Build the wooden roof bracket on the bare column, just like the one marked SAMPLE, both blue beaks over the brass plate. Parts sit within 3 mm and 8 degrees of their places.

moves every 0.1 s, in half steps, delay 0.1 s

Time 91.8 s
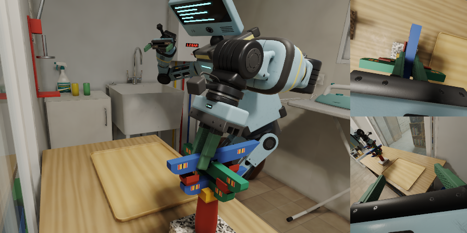C515 R476496555474533409404504529110e484536655 L516551354470594485451498587018e588509414

L500510500
L500510500
L500510500
L500506500
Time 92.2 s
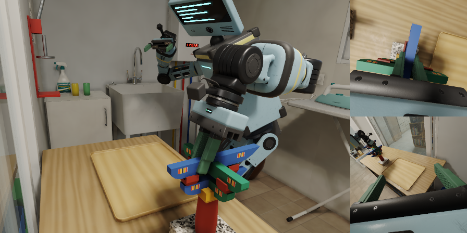C515 R476496555474533409404504529110e484536655 L515553354470594485451498587018e588509414

L500502500
hold
hold
L500500500500500500519
hold
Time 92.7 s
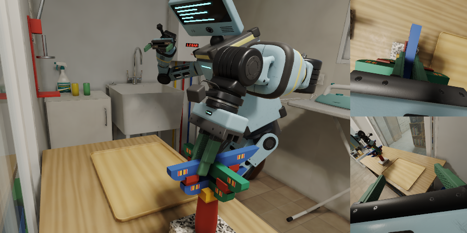C515 R476496555474533409404504529110e484536655 L515553354470594485451498587023e588509414

hold
hold
L500490500
L500470500
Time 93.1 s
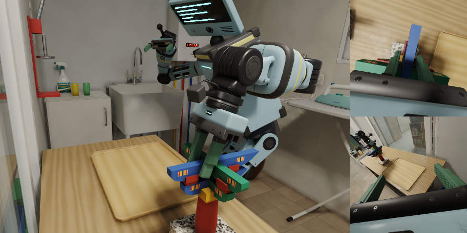C515 R476496555474533409404504529110e484536655 L516553354470594485451498587037e588509414

L501446506
L505424517
L514418533
L525424553
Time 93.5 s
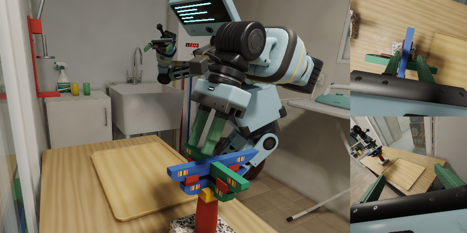C515 R476496555474533409404504529110e484536655 L517538358469594485451498587037e589508414

L527438564500500500514e545496509
L528454566e543502510
L522472556502500499528
L515486539
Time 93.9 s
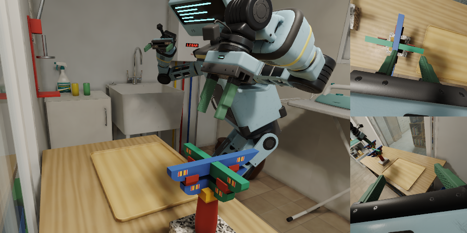C515 R476496556474533409404504529110e484536655 L523527371470594485451498587064e599508416

L508492523500500500516
L505496511
hold
hold
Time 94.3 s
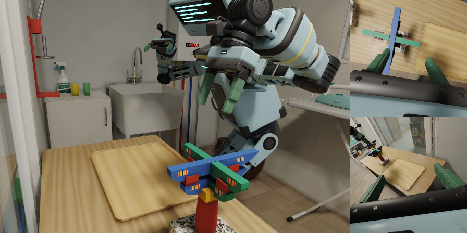C515 R476496556474533409404504529110e484536655 L524526375470594484451499587080e601507417

hold
hold
hold
hold
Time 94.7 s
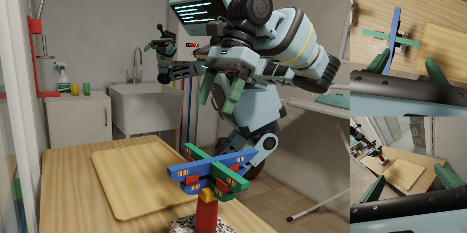C515 R476496555474533409404504529110e484536655 L524526375470594485451498587080e601507417

hold
hold
hold
hold
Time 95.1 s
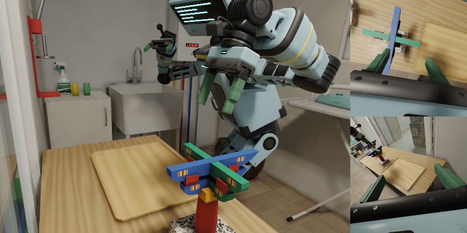C515 R476496555474533409404504529110e484536655 L524526374470594485451498587080e601507417

done
